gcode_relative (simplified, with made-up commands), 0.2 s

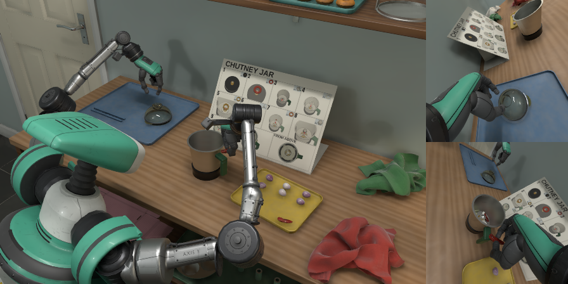R 584 -115 137, 0 -1 -100, 45 89 -1, 1, tips 18 34 106, 19 56 107, 7 44 66, -10 42 59, -22 41 54. L 630 368 130, -2 0 -100, -59 80 1, 16, tips 15 -25 124, 15 -68 125, 6 -44 74, -10 -40 66, -21 -39 60. Base. Camera -91 -828 878, 53 62 -58, 76 -65 0

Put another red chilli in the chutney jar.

T1 G91 G1 X-3.4 Y52.7 Z11.1 A0.2 B0.0 C-1.8 S0.0
T1 M100 (thumb) 0.0 1.0 -0.4
T1 M100 (middle) 0.0 0.4 -1.1
T1 M100 (little) -0.1 0.4 -1.0
T2 G91 G1 X0.0 Y0.0 Z0.0 A0.0 B0.0 C0.0 S15.7
